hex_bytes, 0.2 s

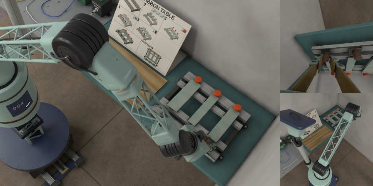R 358 1260 506, 56 76 33, -51 0 86, 30. Base. Camera 1349, 4 86 51, 100 -5 0

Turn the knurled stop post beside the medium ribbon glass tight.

8D67FD750800800800D60800800800
